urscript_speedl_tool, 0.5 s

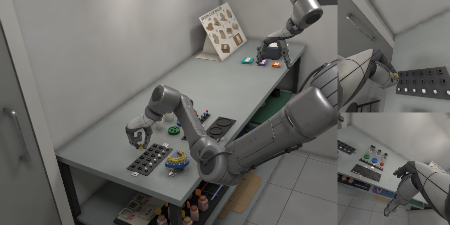R 359 535 1306, 0 100 0, -72 0 70, 104, tips 9 -10 133, 25 112 135, 7 113 135, -11 113 131. L -162 747 1117, 0 100 1, 100 0 -8, 2, tips 16 -37 134, 17 -63 135, 7 -48 70, -11 -45 62. Base. Camera 843, -4 48 88, 100 8 0

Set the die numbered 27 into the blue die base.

speedl(in_tool([-0.001, 0.000, 0.000, 0.00, 0.00, 0.00]), a=5) # right
rq_move(0) # right
set_thumb([0.000, 0.000, 0.000]) # right
set_index([0.000, 0.000, 0.000]) # right
set_middle([0.000, 0.000, 0.000]) # right
set_ring([0.000, 0.000, 0.000]) # right
speedl(in_tool([0.012, 0.082, -0.004, 0.00, 0.00, -0.69]), a=5) # left
rq_move(255) # left
set_thumb([0.000, 0.000, 0.000]) # left
set_index([0.000, 0.000, 0.000]) # left
set_middle([0.000, 0.000, 0.000]) # left
set_ring([0.000, 0.000, 0.000]) # left
set_base([0.000, 0.000, 0.000])
